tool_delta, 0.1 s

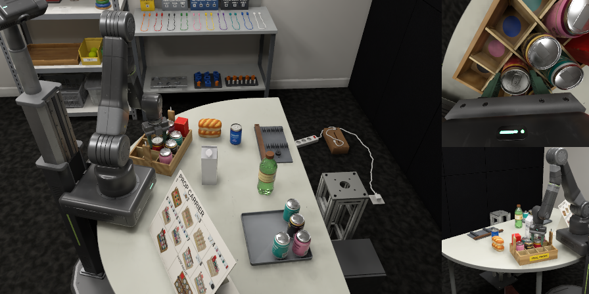R -275 1090 1291, 0 100 0, 89 0 46, 57. Base. Camera 1184, 1 65 76, 100 -2 0

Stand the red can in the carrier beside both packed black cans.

R500500500500500500515 B500500500
